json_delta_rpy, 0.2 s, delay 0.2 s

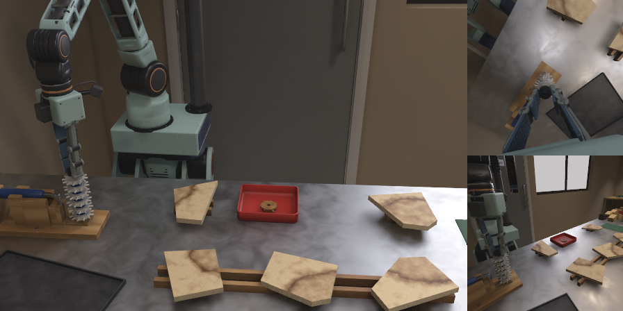R 478 -44 173, 1 -1 -100, 60 80 0, 27. Camera 1420 468 743, -87 -13 -48, -14 99 -2

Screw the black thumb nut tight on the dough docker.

{"arm": {"position": {"x": 0.4, "y": 0.4, "z": -0.2}, "rotation": {"roll": -0.2, "pitch": 0.2, "yaw": -22.4}, "grip": 0.00}}
